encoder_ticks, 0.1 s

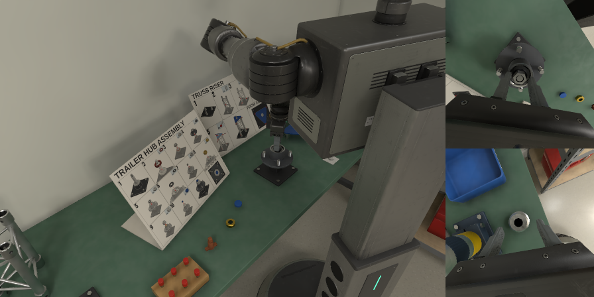R joints 77 46 -124 90 -56 -26 31, 465 -470 61, 9 -32 -94, -96 -27 0, 68. L joints 87 4 -124 119 -61 -18 -104, 345 83 139, -1 0 -100, -82 58 0, 36. Torso joints 893. Base. Camera -504 556 885, 75 -22 -62, -32 -95 -4
2919,2575,640,3075,1407,1750,2396,68,3034,2093,638,3399,1358,1839,862,36,893,0,0,2048

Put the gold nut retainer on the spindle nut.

2917,2574,640,3073,1408,1749,2397,68,3054,2134,644,3429,1366,1832,940,36,894,0,0,2048
